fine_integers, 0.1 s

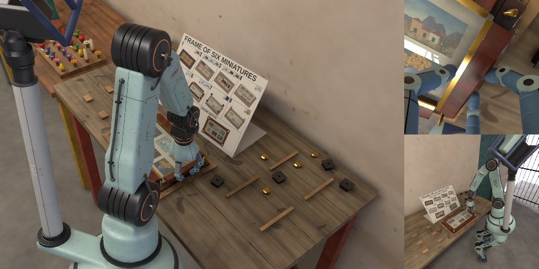R 259 -29 40, 1 1 -100, -55 -83 -2, 36, tips 0 -29 147, 20 14 146, -20 15 146. Base. Camera -587 -374 1075, 69 23 -69, 33 -94 1
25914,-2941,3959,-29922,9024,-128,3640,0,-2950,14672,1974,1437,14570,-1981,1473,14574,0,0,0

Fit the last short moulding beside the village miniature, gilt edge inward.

25687,-2853,3860,-29929,9016,-107,2144,0,-2172,14470,1777,976,14430,-1802,1101,14486,7,20,-1
